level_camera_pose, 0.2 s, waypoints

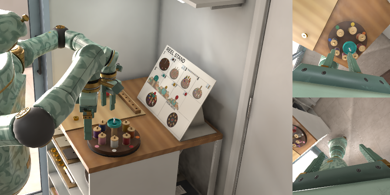R -131 720 1154, 0 100 0, 5 0 -100, 110. L -109 923 1635, 2 100 0, 74 -1 -67, 39. Base. Camera 1086, 2 47 88, 100 -5 0
R467680539500600500505500400110 L473731659502600500574499433039 B500500500

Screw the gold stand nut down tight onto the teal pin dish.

L464735666501600500574499433039
